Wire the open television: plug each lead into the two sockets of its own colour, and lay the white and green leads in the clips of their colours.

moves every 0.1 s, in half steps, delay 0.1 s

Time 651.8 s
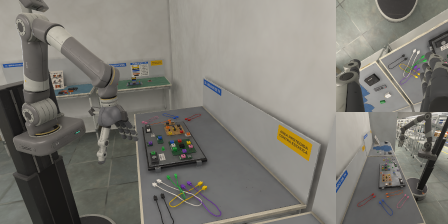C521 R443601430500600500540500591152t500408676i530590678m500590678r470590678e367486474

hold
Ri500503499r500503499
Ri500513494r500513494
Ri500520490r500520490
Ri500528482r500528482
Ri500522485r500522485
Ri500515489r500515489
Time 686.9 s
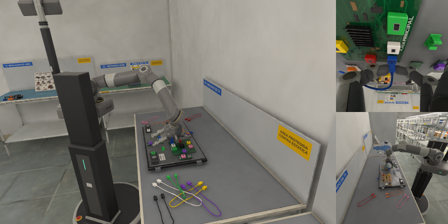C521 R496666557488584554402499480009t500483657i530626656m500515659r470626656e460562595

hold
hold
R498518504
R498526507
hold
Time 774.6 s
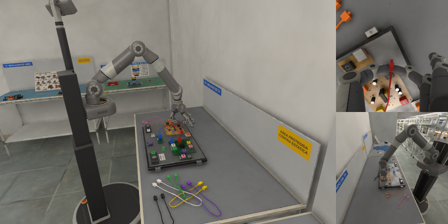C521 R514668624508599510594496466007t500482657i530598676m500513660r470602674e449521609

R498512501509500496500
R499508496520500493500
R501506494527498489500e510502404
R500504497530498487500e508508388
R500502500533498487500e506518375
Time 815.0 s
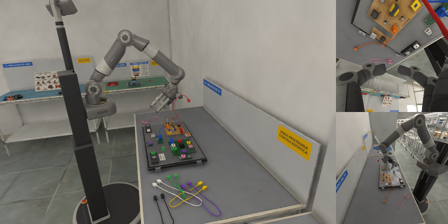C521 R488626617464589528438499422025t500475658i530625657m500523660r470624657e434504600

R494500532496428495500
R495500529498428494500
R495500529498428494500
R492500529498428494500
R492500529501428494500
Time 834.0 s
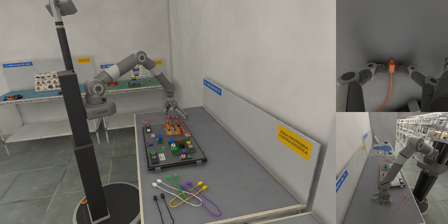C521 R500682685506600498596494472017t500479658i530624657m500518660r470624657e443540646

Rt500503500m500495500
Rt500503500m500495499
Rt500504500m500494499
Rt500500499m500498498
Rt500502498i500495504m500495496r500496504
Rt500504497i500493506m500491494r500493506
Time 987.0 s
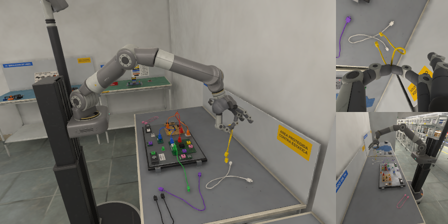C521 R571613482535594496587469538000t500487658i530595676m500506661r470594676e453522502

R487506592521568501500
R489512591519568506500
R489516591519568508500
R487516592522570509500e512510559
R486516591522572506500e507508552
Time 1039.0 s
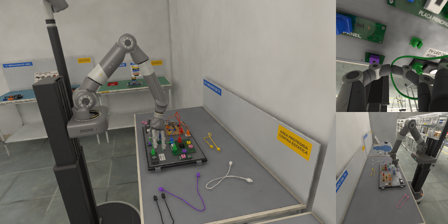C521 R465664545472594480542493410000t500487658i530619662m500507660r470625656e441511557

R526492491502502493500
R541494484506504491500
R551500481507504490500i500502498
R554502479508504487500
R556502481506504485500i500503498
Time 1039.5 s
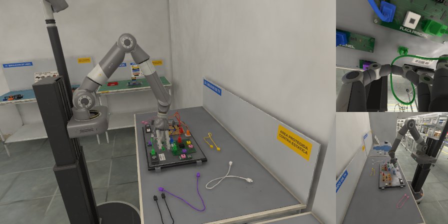C521 R475664542478596484539494408000t500487658i530616665m500507660r470626656e442510553

R551500481506502488500i500503498
R542502483506502491500
R517504490500504497500i500502498
R490504497496502505500i500502498
R472506503496500511500
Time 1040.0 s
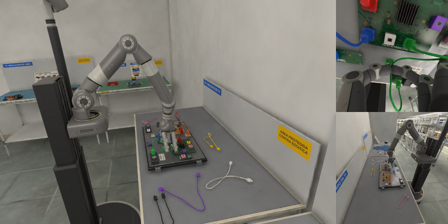C521 R484665538484598488536495407000t500487658i530617664m500507660r470626656e445511547

R467506503495500514500i500502498
R473504501496500511500
R481502502496500508500i500503498
R490502503i500503498
hold
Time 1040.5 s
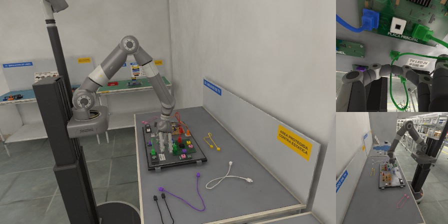C521 R477666538475596485536494407000t500487658i530614666m500507660r470626656e446513551

hold
R499500498i500502498
Ri500502498
hold
Ri500505496
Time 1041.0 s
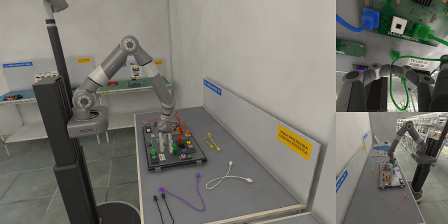C521 R477666538475596485536494407000t500487658i530618663m500507660r470626656e446513551

Ri500506495
hold
R504506502
R507510502i500502498
R506514501
R503516500
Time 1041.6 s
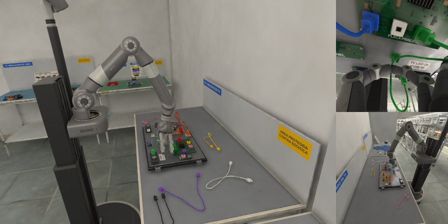C521 R478667539475596485536494407000t500487658i530622659m500507660r470626656e447514551

R500516497
R499516496
R496516495
R496518495m500495498
hold
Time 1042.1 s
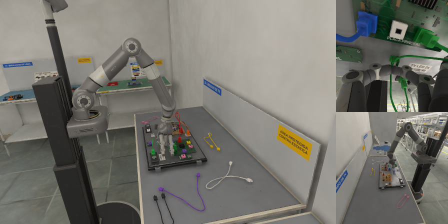C521 R478670538476596484536494407000t500488657i530622659m500506658r470626656e449516552

hold
Rm500494499
hold
Rm500496499
R498510497502500503500
R495504496
R492502496
R490500497
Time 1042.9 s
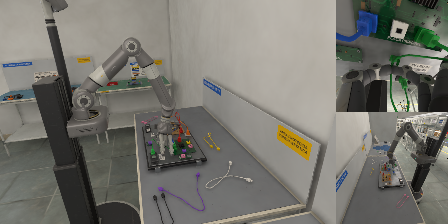C521 R478670538476596484536494407000t500488656i530622659m500507658r470626656e449516552

R493502498
R496508498m500495498
R496512498
R499510498
hold
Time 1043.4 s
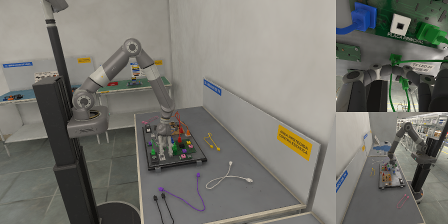C521 R476671538475596485536495407000t500489657i530622659m500508659r470626656e449517551

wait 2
Rt500490501i500503497m500511501r500499501
Rt500482501m500520501
Rt500480501m500521501
Rt500489500m500511500
Rt500498500m500501500
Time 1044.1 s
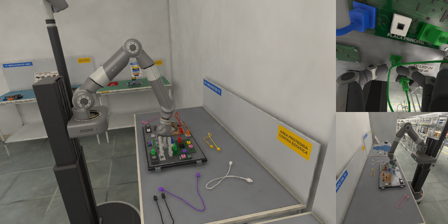C521 R476672538475596485536495407024t500476658i530622659m500523660r470625657e450517551

Rt500503500m500496500
Rt500503500
hold
hold
hold
R500490500t500499500i500503498m500499500
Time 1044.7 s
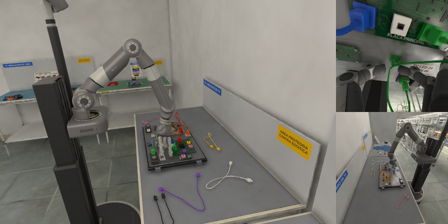C521 R476672538475596485536495407026t500474658i530622659m500523660r470625657e450517551

R497476500500500497500t500501499i500501499m500496498r500498502
R497462500502500493500t500499500i500502498m500499500r500499500
R496452498504498489500t500502499i500499501m500496498r500498501
R495438496507498482500t500501501i500501499m500500501r500501499
R495424496509496478500t500502499i500499500m500497499r500503498
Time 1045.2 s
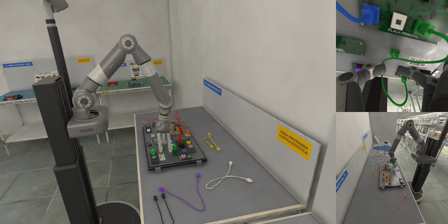C521 R475664537480597487537495407023t500475657i530624658m500521659r470621660e443510549

R495408496508494481500t500500501i500501499m500501501r500505495e412426456
R498398497508490487500t500501500
R502394493504486492500m500502501r500502498
R506398488502478493500
R510420477505466494500
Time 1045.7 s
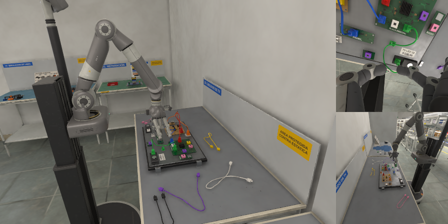C521 R475638536497600493543495410022t500476658i530624657m500521660r470624657e418490539

R515448466507456492500
R520474460508452491500
R521492459508450491500
R521498459510450493500
R520500460512450493500
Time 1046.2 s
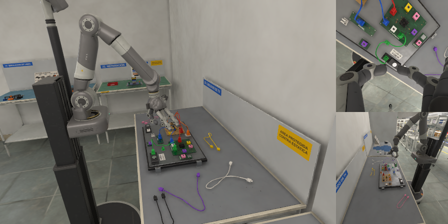C521 R479625528507600500575495434022t500476658i530624657m500521660r470625657e406485530

R520500460512452493500
R520502460512452493500
R521502459514450495500
R523504457515450496500
R523518460513450498500
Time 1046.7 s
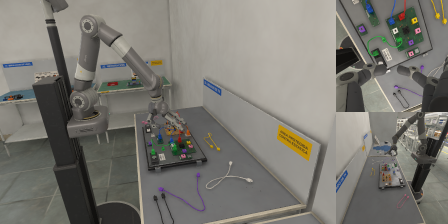C521 R485625517509598516597495475022t500476658i530624657m500521660r470625657e411487521

R519540463512452499500
R515562474510462500500
R509576486507474500500
R502568493504486499500
R500550497502494499500
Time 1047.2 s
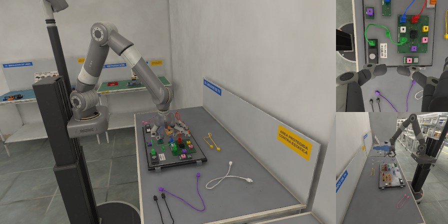C521 R490638509500596529599495514022t500476658i530624657m500521660r470625657e428497508

R499528498
R500510500500500500500
R500500500500500500500
hold
R500498500
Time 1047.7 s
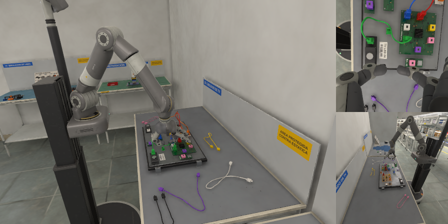C521 R490646509500595530598495517022t500476658i530624657m500521660r470625657e433501505

R498476501500502500500
R497444502497504500500
R493424508493512498500
R486424518489520498500
R482440529484528499500
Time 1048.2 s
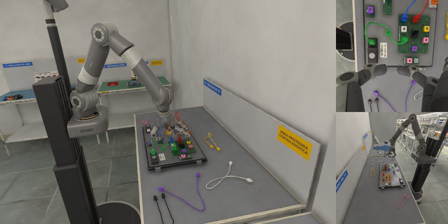C521 R489635509502596528599494512022t500476658i530624657m500521660r470625657e425495510

R476462541478536501500
R474478545477540503500
R475490544480538503500
R476498541481538504500
R477502540479538506500
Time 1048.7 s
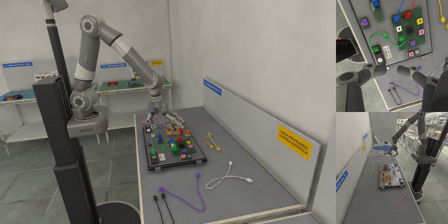C521 R483625519508599508598494480022t500476658i530624657m500521660r470625657e409486525

R475500544479538509500
R474500545479540509500
R472502546478544511500
R470506553476550515500
R471518555476550518500
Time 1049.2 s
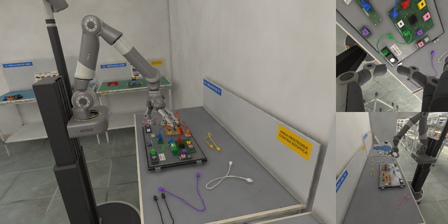C521 R475625531499599487584494446022t500476658i530624657m500521660r470625657e408486534

R475538547480544517500
R483560530488534514500
R490580517494524509500
R494586509496514505500
R496578505498506504500
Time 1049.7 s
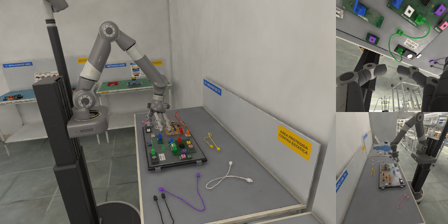C521 R469638541478594475559493420022t500476658i530624657m500521660r470625657e424495547

R500558503501502502500
R500536500502502499500
R500518497
hold
hold
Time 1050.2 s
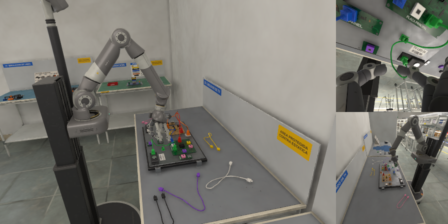C521 R469652541475594475556493417022t500476658i530624657m500521660r470625657e435503552

hold
R500538500500498500500
R502572499500494500500
R503564498
R502534499
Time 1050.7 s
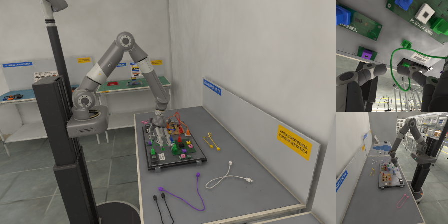C521 R469662541476594475558493419022t500476658i530624657m500521660r470625657e440508554

R497518500
R498512501
hold
hold
hold
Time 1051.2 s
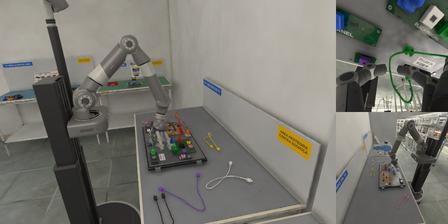C521 R469666541476594475558493419022t500476658i530624657m500521660r470625657e443512556

hold
Rt500504500m500497500
Rt500505500m500495500
Rt500505500
Rt500504500m500495500
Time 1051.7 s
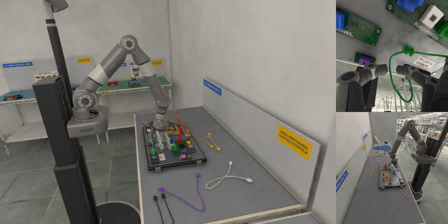C521 R469666541476594475558493419016t500479658i530624657m500518660r470625657e443512556

Rt500503500m500495500
Rt500503500m500495500
Rt500503500m500495500
Rt500504500m500495500
Rt500504500m500495500
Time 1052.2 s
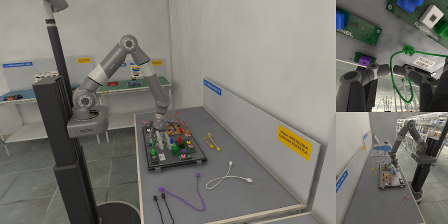C521 R469666541476594475558493419005t500483658i530624657m500512660r470625657e443512556

Rt500504500m500495500
Rt500505500m500495500
Rt500505499m500494499
Rt500502498m500497498
Rt500505496i500496503m500492495r500496503
Rt500507495i500493506m500489493r500493506
Rt500508495i500493506m500488493r500493506
Ri500492506m500489494r500492506
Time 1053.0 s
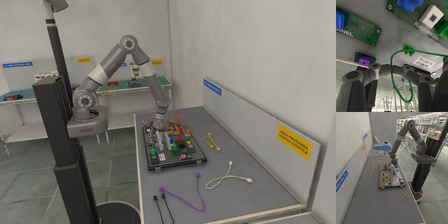C521 R469666541476594475558493419000t500487658i530620661m500508660r470620660e443512556

Ri500492506r500492506
Ri500492506r500492506
Ri500492505r500492505
Ri500492505r500492505
Ri500504497r500506496
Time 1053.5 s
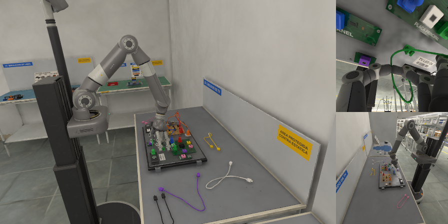C521 R469666541476594475558493419000t500487658i530609669m500507660r470609669e443512556

Ri500506496r500506496
Rr500506496
Ri500506496r500506496
Ri500506496r500506495
Ri500506495r500506495
Ri500504496r500502498
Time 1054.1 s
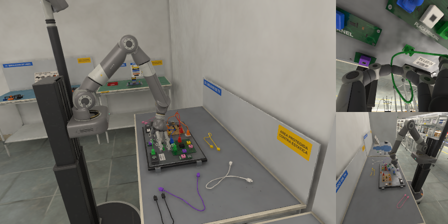C521 R469666541476594475558493419000t500487658i530617664m500507660r470618663e443512556

Rr500503498
Ri500506495r500503498
Ri500504497
Rr500502498
Ri500503497
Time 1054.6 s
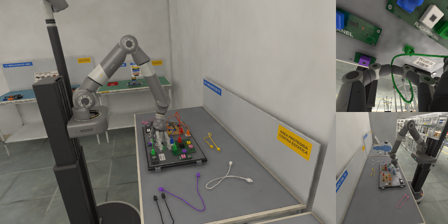C521 R469666541476594475558493419000t500487658i530623658m500507660r470618663e443512556

hold
Rr500502498
R502488499i500501499
R506474498502502499500r500503498
R518474494504508495500r500503498
R534480489507516490500
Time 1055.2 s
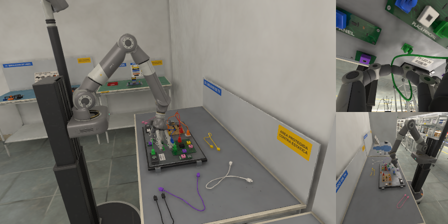C521 R470663541476594475557493418000t500487658i530625656m500507660r470615665e442510555

R548488484510520487500r500502498
R554492482512522483500r500502498
R544494485510522487500
R526498491505518494500r500502498
R500504497498510504500
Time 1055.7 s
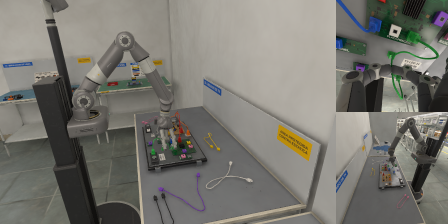C521 R481660537484598487541495409000t500487658i530625656m500507660r470615665e442507546

R477506500494504512500r500503498
R473506501494502512500r500503498e509510506
R478504501496500511500
R487502500498500507500
Rr500502498
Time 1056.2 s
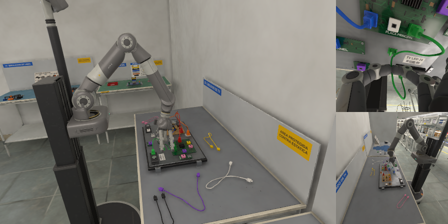C521 R478661537476596485536495407000t500487658i530625656m500507660r470616665e444510547

Rr500502498
hold
Rr500505496
R500500497r500506495
R501502494
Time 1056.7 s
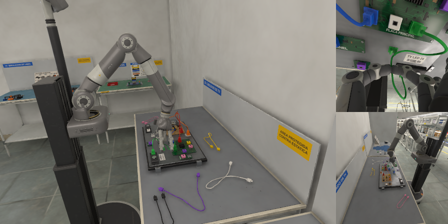C521 R477661537475596485536495407000t500487658i530625656m500507660r470619662e444510547

R502504493
R502504496r500503497
R500502497r500503497
hold
hold
